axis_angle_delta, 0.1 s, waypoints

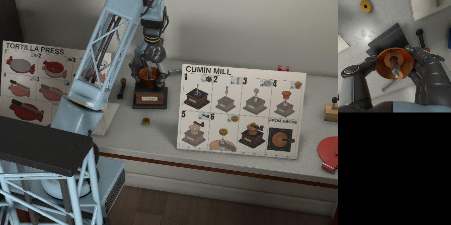R 700 1 106, 3 9 -100, 31 95 10, 65, tips 0 -47 175, 30 31 178, 0 41 178, -30 31 177. Camera -782 -582 1237, 73 25 -63, 32 -95 0

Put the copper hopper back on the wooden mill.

position: 0.0 0.0 1.8; rotation: -0.46 0.00 -0.89 0.8; gripper: 9.7; thumb: 0.0 -1.9 0.0; index: 0.0 2.4 0.0; middle: 0.0 1.4 0.0; ring: 0.0 2.4 0.1
